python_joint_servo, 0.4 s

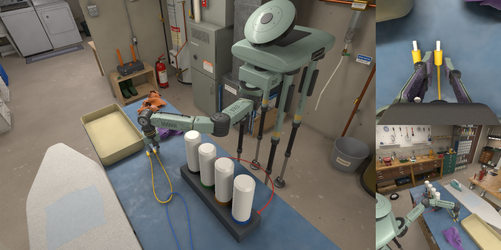R joints -22 101 89 73 -100 -94 52, 817 -158 18, 0 0 -100, -97 23 0, 21. Torso joints 605. Base. Camera 1136 698 922, -42 -65 -64, -79 61 -9
arm.servo_j([-0.387, 1.759, 1.551, 1.278, -1.744, -1.644, 0.908])
arm.gripper.move(0.021)
torso.move(0.605)
base.move(0.000, 0.000, 0.000)

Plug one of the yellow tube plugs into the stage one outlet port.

arm.servo_j([-0.387, 1.758, 1.552, 1.278, -1.743, -1.643, 0.908])
arm.gripper.move(0.000)
